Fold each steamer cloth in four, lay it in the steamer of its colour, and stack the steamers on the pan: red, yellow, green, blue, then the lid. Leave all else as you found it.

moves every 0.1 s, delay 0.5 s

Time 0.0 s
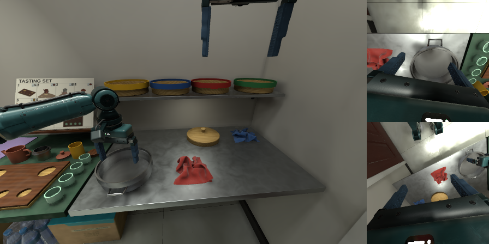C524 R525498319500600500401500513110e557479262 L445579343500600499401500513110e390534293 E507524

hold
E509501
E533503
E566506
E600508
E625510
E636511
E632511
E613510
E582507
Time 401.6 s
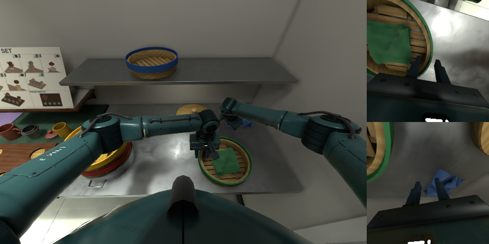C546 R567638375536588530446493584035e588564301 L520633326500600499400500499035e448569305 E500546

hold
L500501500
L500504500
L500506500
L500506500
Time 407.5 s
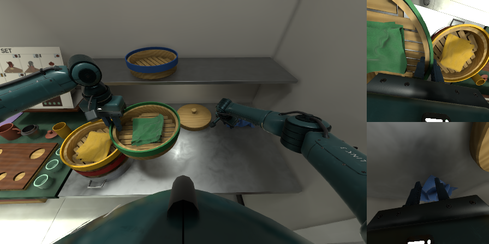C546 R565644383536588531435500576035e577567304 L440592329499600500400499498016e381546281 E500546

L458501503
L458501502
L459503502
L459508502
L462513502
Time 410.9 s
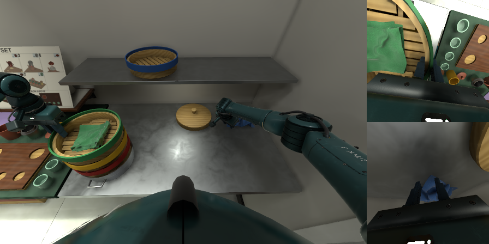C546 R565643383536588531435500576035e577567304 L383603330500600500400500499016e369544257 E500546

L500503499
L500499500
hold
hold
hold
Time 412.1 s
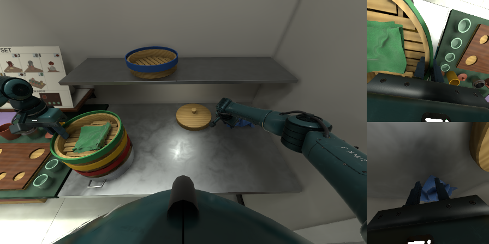C546 R565643383536588531435500576035e577566304 L383605330500600500400500499016e369545257 E500546

L500501500
hold
hold
hold
L500491500
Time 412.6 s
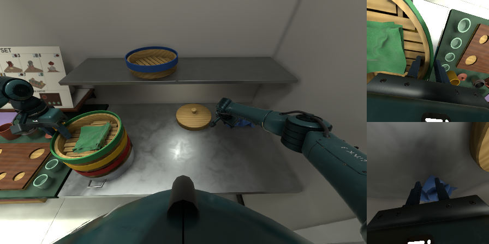C546 R565643383536588531435500576035e577566304 L383606330500600500400500499038e369545257 E500546

L500480500
L502467501500503500500
L505460501500506501503
L510459504500510501500
L515464506500513500500
L518469509500516500500
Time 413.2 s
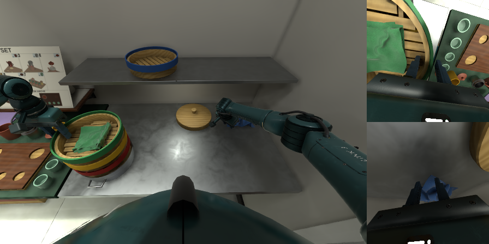C546 R565643383536588531435500576035e577566304 L383604330500600500400500499039e369545257 E500546

L520473510500517500500
L522475511500517500500
L524477512499517500500
L527478513500517500500
L528480514500517500500e512493524
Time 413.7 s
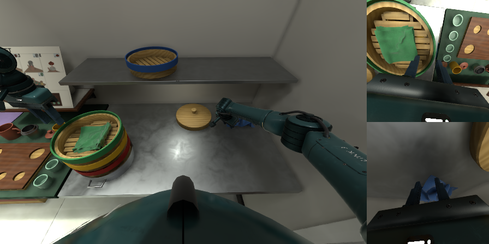C546 R565643383536588531435500576035e577567304 L388584332499600500401499515042e370542259 E500546

L529481515500517500500e513492524
L529483515500516500503e516489524
Re500500500 L530484516500517500500e516484523
L530485516500517500500e516479520
L531485516500517500500e518478520
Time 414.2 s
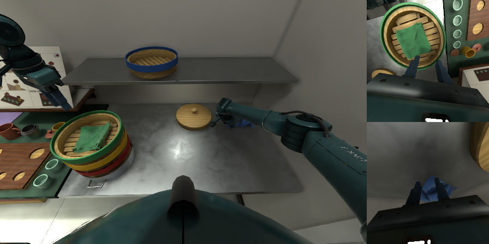C546 R565643383536588531435500576035e577567304 L400572338500600500410499544042e374540270 E500546

L531486515500516500500e520484521
L531487515500517500500e521484520
L531488516500517500500e523485520
L533488517500517500500e526487521
L534489516500517500500e527490520
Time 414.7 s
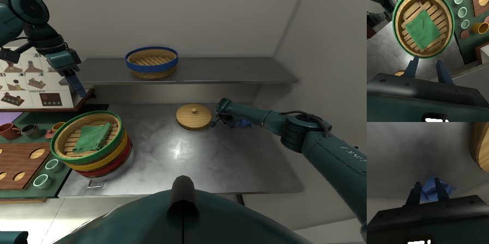C546 R565643383536588531435500576035e577567304 L414564346500600500426500567045e382533282 E500546

L535489517501517500500e529486519
L535489517501516500500e530484516
L536490517500516500500e534487517
L538491518500517500500e538491517
L538493519500517500500e541493516
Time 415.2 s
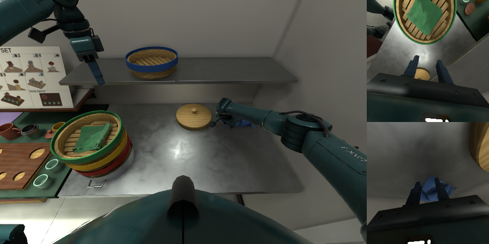C546 R565643383536588531435500576035e577567304 L432557355499600499452500588045e394525293 E500546

L537493518501516500500
L531495515501514500500
L523497511500510500500
L512499507500505500500
hold
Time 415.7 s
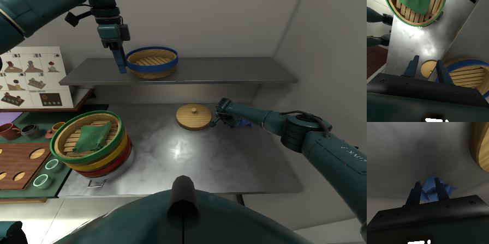C546 R565643383536588531435500576035e577566304 L451551364499600500481500598045e411518302 E500546

hold
hold
hold
hold
R500500498 B502500500
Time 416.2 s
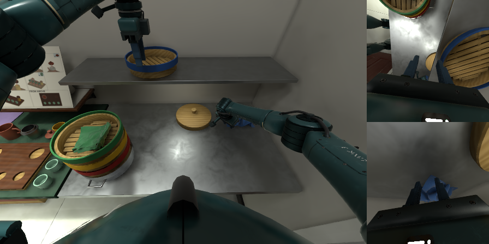C546 R565643383536588531435500576035e577566304 L463549370499600500499500600045e428516307 E500546

R500500495 B505500500
R500500492 B508500500
R501501489 B511500500
R500500487 B513500500
R501500486 B514500500
R500500487 B514500500
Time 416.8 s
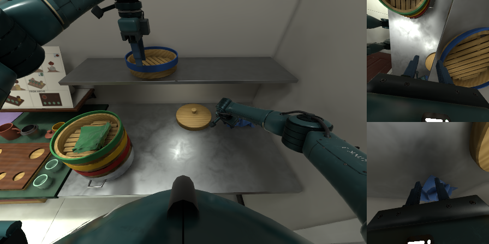C546 R565643382536588531435500576035e577566304 L463549370499600500499500600045e428516307 E500546

R500500487 B514500500
R500500489 B512500500
R499501491 B509500500
R500500494 B506500500
hold
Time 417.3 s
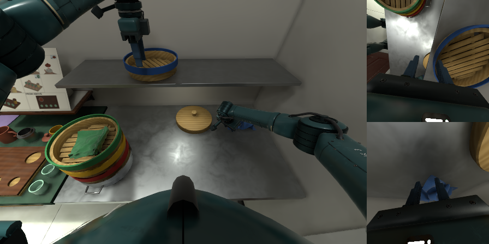C546 R565643376536588531435500576035e584566301 L463550370499600500498500600045e428516306 E500546

hold
hold
hold
R500500500
L500500500
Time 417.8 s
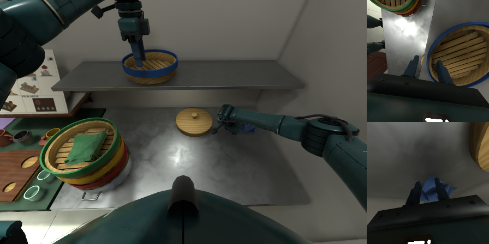C546 R565643371536588531435500576035e588566300 L463550370499600500498500600045e428516307 E500546

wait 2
L502506503
L503512506500500499500
L503517506
L502516503
L501510501
hold
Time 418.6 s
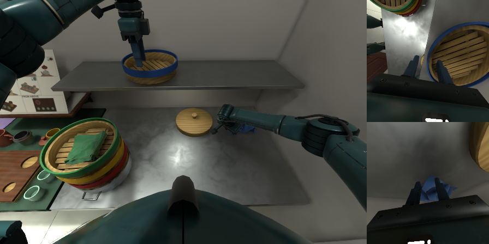C546 R565643371536588531435500576035e588566300 L463549370499600500498500600045e428516307 E500546

L500500500
hold
hold
L500502500
L500505500
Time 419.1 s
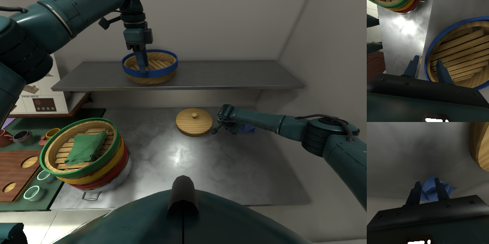C546 R565643371536588530435500576035e588566300 L464556372500600500499500600045e428520308 E500546

L500506500
L500506500
L500506500
L500507500
L500506500
L500506500
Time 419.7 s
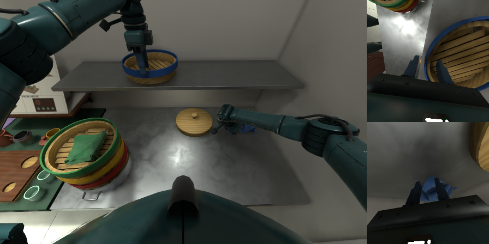C546 R565643371536588530435500576035e588566300 L464557372500600500498500600045e428520308 E500546

L500506500
L500506500
L500506500
L500506500
L500506500
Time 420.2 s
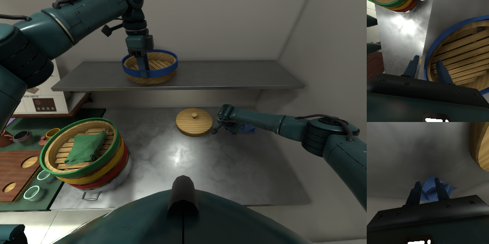C546 R565643371536588530435500576035e588566300 L464561372500600500499500600045e427522309 E500546

L500506500
L500506500
L500505500
hold
hold
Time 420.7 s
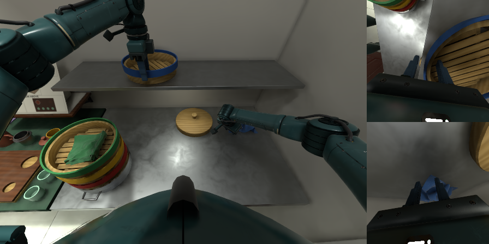C546 R565643371536588530435500576035e588566300 L464564372500600500498500600045e426524309 E500546

hold
L500500500500500500460
L500500500500500500460
L500500500500500500460
hold
hold
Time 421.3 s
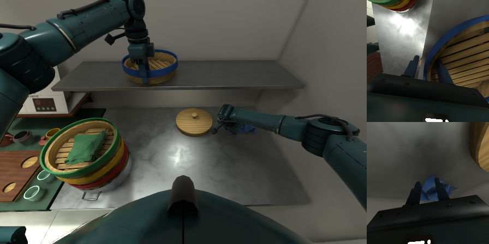C546 R565643371536588530435500576035e588566300 L464566372500600500499500600045e426525309 E500546

hold
hold
hold
hold
hold
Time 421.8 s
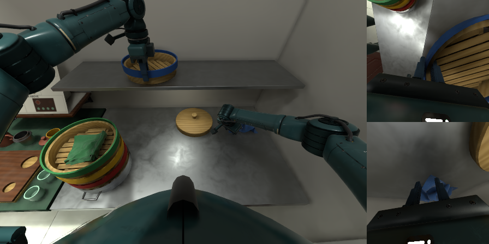C546 R565643371536588530435500576035e588566300 L464566372500600500499500600015e425525309 E500546

R502500503
R505501507
R507503510
R508505512
R508507512
R506509510
R504510507
R503508505
R502505502
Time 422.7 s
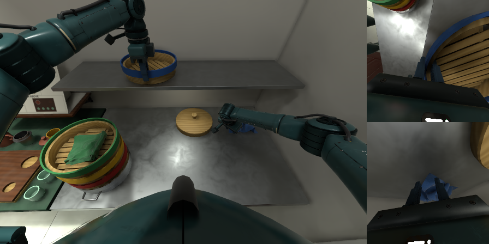C546 R567644374536588530435500576035e587566300 L464566372500600500498500600015e425525309 E500546

hold
R500500500
hold
hold
R500502500
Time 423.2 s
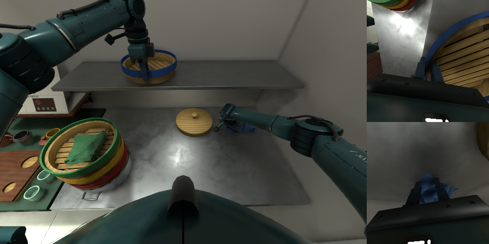C546 R570648379536588530435500576035e582568301 L464566372500600500498500600015e425525309 E500546

R500505500500500501500
R500506500
R500506501
R500506501500499500500
R500506500
R500500500500500500500
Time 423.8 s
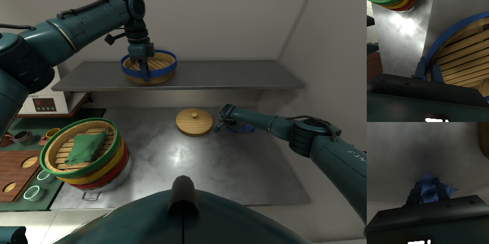C546 R570649379536588531435500576035e582568301 L464566372500600500498500600015e425525309 E500546

hold
R500500500
hold
hold
hold
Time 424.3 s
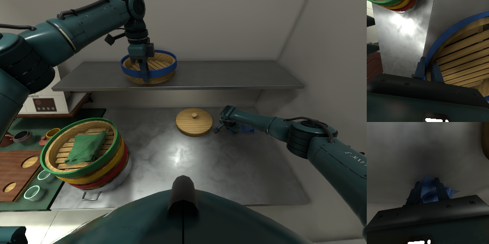C546 R570650379535588531435499576035e581569302 L464566372500600500499500600015e426525309 E500546

hold
R500501500
R500502500500500500490
R500503500500500500490
R500503499
hold
R501503498499500500490
R501503499499500500490
hold
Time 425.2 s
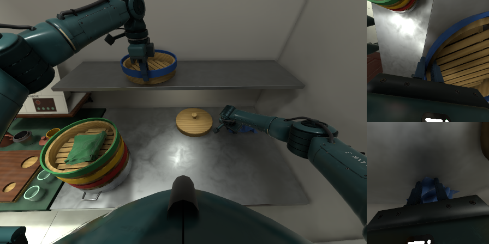C546 R570650379535588531435499576032e581569301 L464566372500600500499500600015e425525309 E500546

R501503499500500500503
R501502499500500500492
R502502498499500500491
R501503499499500500492
hold
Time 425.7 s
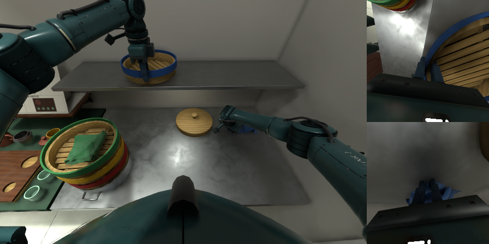C546 R569650379535588531435499576015e581569301 L464566372500600500499500600015e425525309 E500546

R501502500500500500495
hold
hold
hold
hold
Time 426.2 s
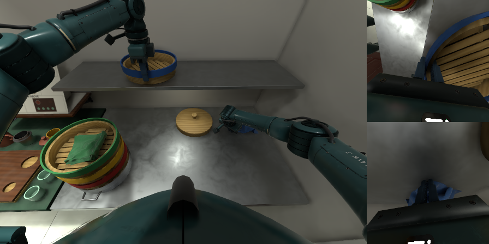C546 R569650379535588531434499576006e581569301 L464566372500600500498500600015e425525309 E500546

hold
L501491498
L502484494500501500500
L503484486500504500500
L503490476501508500500
L502495465501509500500
L501496457500510500500
L501498452500510500500e468500487
